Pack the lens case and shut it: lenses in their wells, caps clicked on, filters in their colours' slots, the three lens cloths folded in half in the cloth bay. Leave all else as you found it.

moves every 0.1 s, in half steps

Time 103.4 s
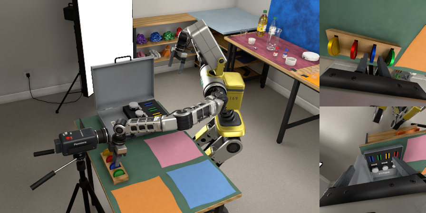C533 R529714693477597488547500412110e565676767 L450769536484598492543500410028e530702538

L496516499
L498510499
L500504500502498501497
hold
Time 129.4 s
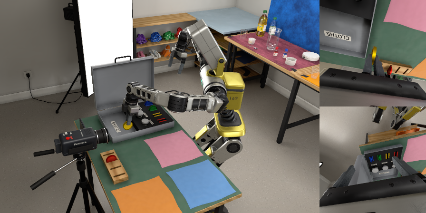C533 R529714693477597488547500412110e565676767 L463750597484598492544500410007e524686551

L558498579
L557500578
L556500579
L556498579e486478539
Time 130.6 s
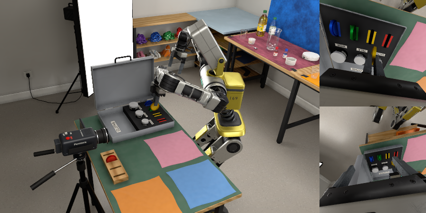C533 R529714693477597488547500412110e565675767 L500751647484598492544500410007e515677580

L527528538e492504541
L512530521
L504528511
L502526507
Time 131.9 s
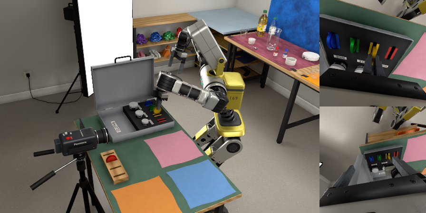C533 R529714693477597488547500412110e565675767 L503762652484599493544500410007e512681589

L503522500
L501522498
L500522500
L499522502
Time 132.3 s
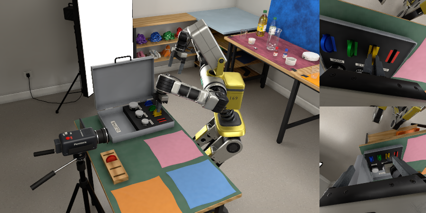C533 R529714693477597488547500412110e565675767 L503766652484598493544500410007e511683590

L500522500
L500518500
L500512500
hold
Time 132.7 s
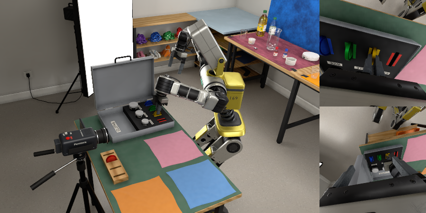C533 R529714693477597488547500412110e565675767 L503770652484598493544500410007e510685591

hold
L500500500498500499517
hold
hold
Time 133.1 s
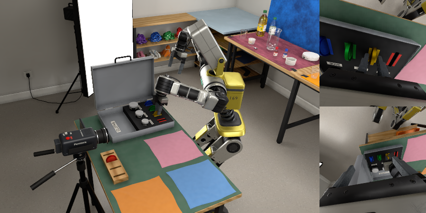C533 R529714693477597488547500412110e565675767 L503770652485599492544499410024e510685591

hold
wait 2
L500488500
L500474500
L500460500
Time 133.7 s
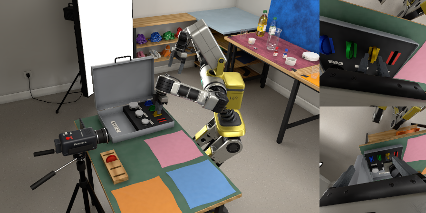C533 R529714693477597488547500412110e565675767 L503767652485598492543499410024e511684590

L500450497
L490442483e516468472
L481440466e519470454
L466460442e517484438
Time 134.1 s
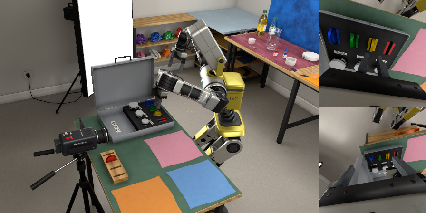C533 R529714693477597487547499412110e565676767 L501755648485599492544499410024e514678584

L456486425
L451500416500500500500
L452502414
L452502414
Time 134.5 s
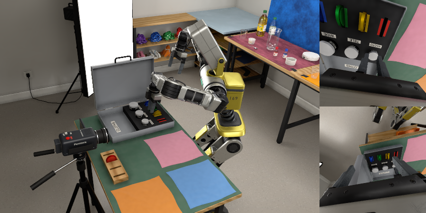C533 R529714693477597487547500412110e565676767 L491753631485599493543500410024e517680568

L451502416
L453502417e525512444
L453502417500500500503e527510448
L451500418
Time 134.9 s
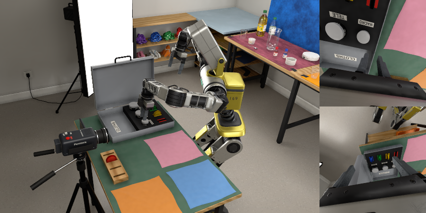C533 R529714693477597487547499412110e565676767 L481754612485599493543500410027e523683555

L451500416
L451500416499500502500
L451500416
L451502416
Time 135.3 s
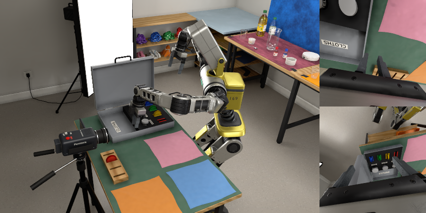C533 R529714693477597487547500412110e565676767 L470754594485599493543500410027e527687546

L453502417e513510480
L453500417
L451500416
L451502416
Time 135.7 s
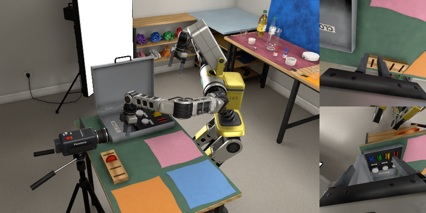C533 R529714693477597487547500412110e565675767 L460754575485599493543500410027e529690542

L453500417
L453500417
L451504418
L457522428
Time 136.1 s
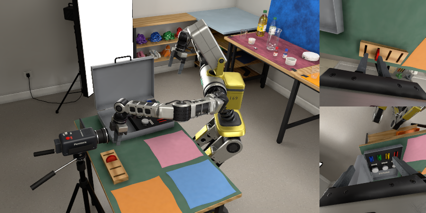C533 R529714693477597488547500412110e565675767 L449754557485599493543500410027e527694543

L466540442
L480548467
L490548490
L496540499
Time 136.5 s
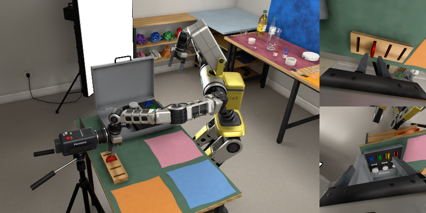C533 R529714693477597488547500412110e565675767 L444764549485599493543500410027e524700545

L498534499
L498528499
L500522500
L499512502
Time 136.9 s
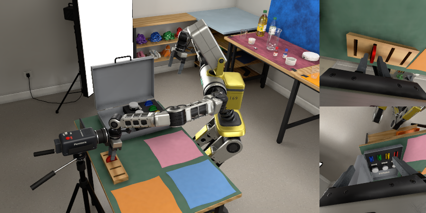C533 R529714693477597488547500412110e565675767 L444770549484598492543500410027e523703546

L500506500
L500502500
hold
hold
L500500500502500501473
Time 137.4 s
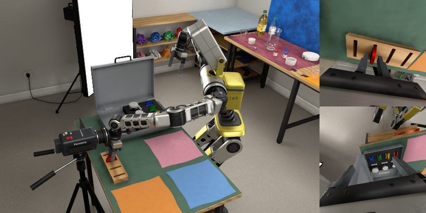C533 R529714693477597488547500412110e565675767 L444771549484598492543500410027e523703546

hold
L500500500500500500500
hold
hold
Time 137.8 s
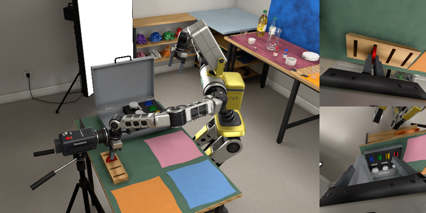C533 R529714693477597488547500412110e565675767 L444771549484598493543500410007e523703546

hold
L500488500
L500474500e502482501
L500466500
L500460500
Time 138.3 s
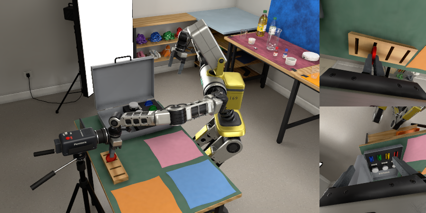C533 R529714693477597488547500412110e565675767 L444766549484598493543500410007e523700546

L502448501
L504436505
L519434524
L538444549
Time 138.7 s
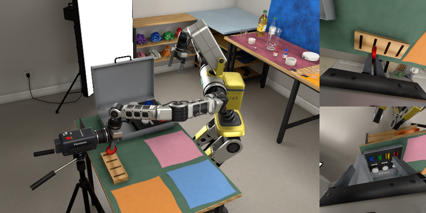C533 R529714693477597488547500412110e565675767 L445754551484598493543501410007e526695545

L552466567
L560490577
L561500581e522480487
L563500582
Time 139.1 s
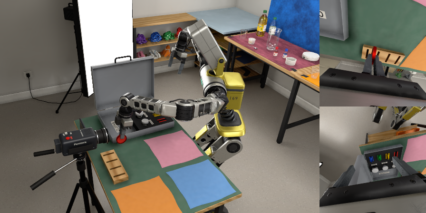C533 R529714693477597488547500412110e565676767 L458749567484598492543500410007e532690540

L563500582
L561500581
L561500581
L563500582
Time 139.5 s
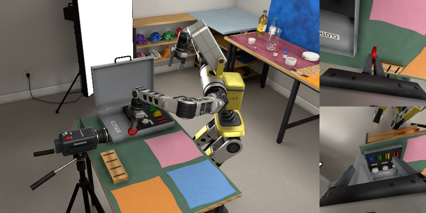C533 R529714693477597488547500412110e565676767 L471749585484598492543500410007e533687540

L563500582e490478520
L561498581
L561498581
L561500581
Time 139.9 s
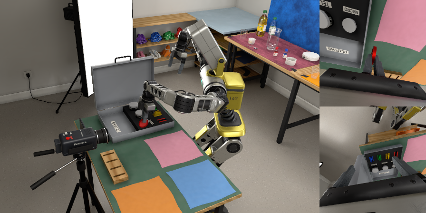C533 R529714693477597488547500412110e565676767 L485749603484598492543500410007e530682546

L561500581
L561500581e475472554
L561500581
L560500580
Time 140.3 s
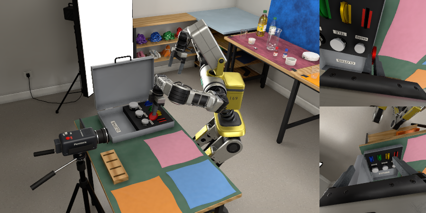C533 R529714693477597488547500412110e565675767 L499749621484598492543500410007e524677557

L556508575
L550516567
L534524548501500498500
L520530527
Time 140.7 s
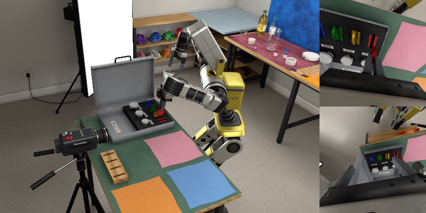C533 R529714693477597488547500412110e565675767 L509752635484598492543500410007e519675570

L509532512e490506523
L502528507
L501524506
L500520503
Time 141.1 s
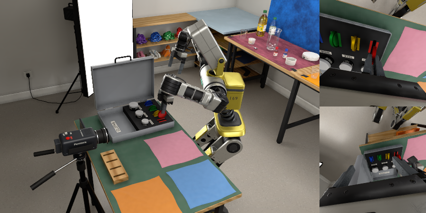C533 R529714693477597488547500412110e565676767 L510758637484599493543500410007e517677574

L502512501
L502504501
L500502500
hold
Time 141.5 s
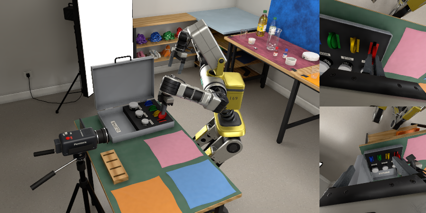C533 R529714693477597488547500412110e565676767 L510760637484599493543500410007e516678575

hold
hold
L500508500
L500516500
L500520500
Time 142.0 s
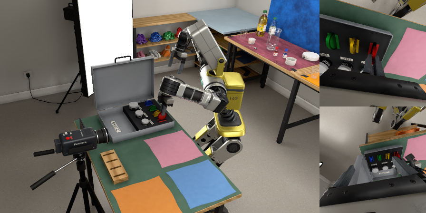C533 R529714693477597488547500412110e565676767 L510762637484599493543500410007e516679575

L500522500
L500522500
L500522500
L500522500
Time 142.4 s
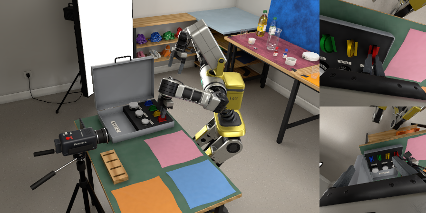C533 R529714693477597488547500412110e565676767 L510767637484599493543500410007e514681576

L500518500
L500510500
L500504500
hold
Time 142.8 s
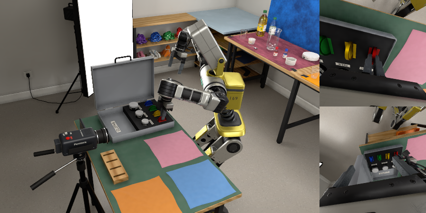C533 R529714693477597488547500412110e565676767 L510769637484599493543500410007e513683577

hold
L500500500500500500517
hold
hold
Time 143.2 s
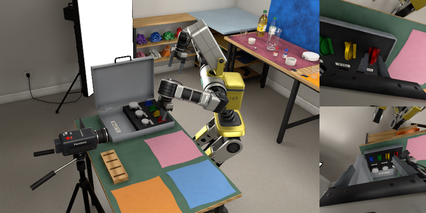C533 R529714693477597488547500412110e565676767 L510770637484599493543500410024e513683577

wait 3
L500486500
L500472500
L500458497500496500500
L501448496500490500500
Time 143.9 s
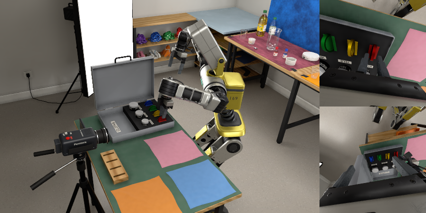C533 R529714693477597488547500412110e565676767 L510764637485599493544500410024e515680575

L502446491501480498500e521468486
L501450486502470497503
L500456483502466497500
L500464483502464497500
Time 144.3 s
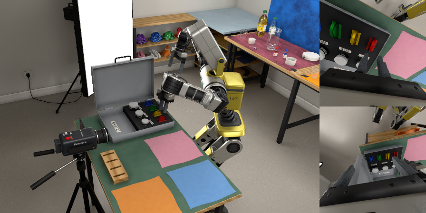C533 R529714693477597488547500412110e565676767 L511753634488599491561501421027e519674571

L500470483502464497500
L500472483502464497503
L502474481502464497500
L502478484502464497500
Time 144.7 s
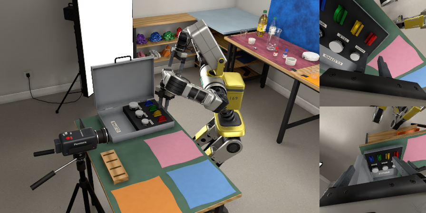C533 R529714693477597487547500412110e565676767 L511747630492599491580501440030e522672566

L502484484501464498500
L500486483502464501504e516486485
L502488481503464500500e518486483
L502490481503464500503
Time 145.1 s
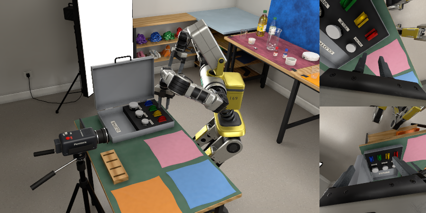C533 R529714693477597488547500412110e565675767 L511743626495599491594501465034e526669563

L500492483503464500500
L502494484502464501500
L502494484502464501500
L500496483502464501505
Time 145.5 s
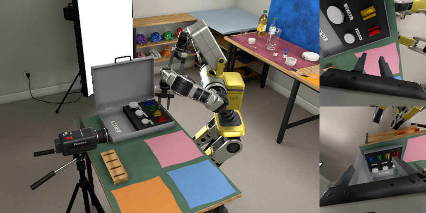C533 R529714693477597488547500412110e565675767 L512742623498600492600502492037e528669559

L500496483502464501500
L500496483503464500500
L500496483503464500500e518494483
L502498481502464501505e519492484
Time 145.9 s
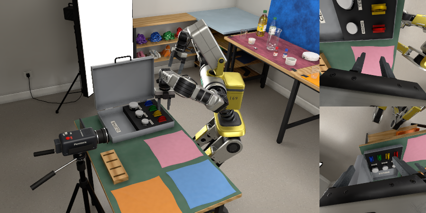C533 R529714693477597487547500412110e565676767 L512741619500600493598502519042e532668555

L503496482502464501500e518494486
L502496484502464501500
L499496484503464502500
L500496483503464502505
